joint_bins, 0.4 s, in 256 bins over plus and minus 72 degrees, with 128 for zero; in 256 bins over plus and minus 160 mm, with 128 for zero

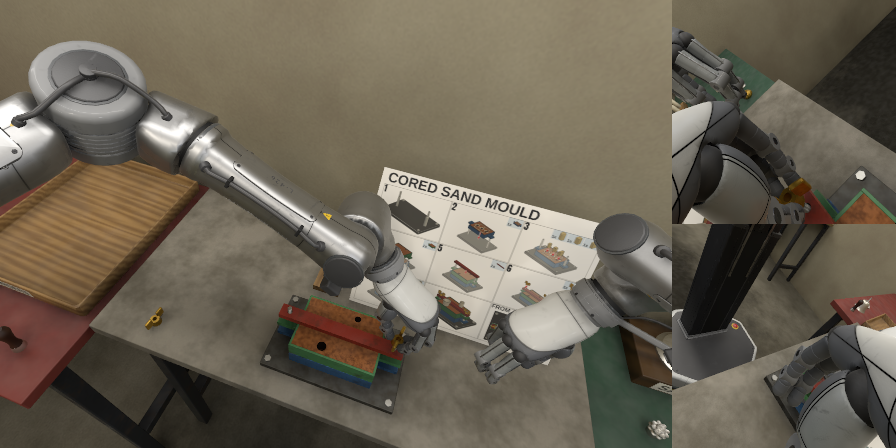R joints 71 86 -80 98 135 -81 -102, 502 -438 167, 0 0 -100, -50 87 0, 48, tips 13 19 134, 26 83 135, 7 83 135, -11 44 71. L joints 100 10 -97 87 112 -29 -19, 507 -269 129, 0 0 -100, 22 97 0, 11, tips 16 -36 134, 26 -62 135, 6 -64 135, -11 -46 62. Torso joints 771. Base. Camera 198 -219 707, 66 17 -73, 32 -94 7

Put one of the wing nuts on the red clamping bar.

128 128 128 128 128 128 128 118 128 128 128 128 128 128 128 128 128 128 128 128 143 125 107 136 117 154 166 0 128 129 128 128 127 128 128 128 128 128 128 128 128 128 128 128
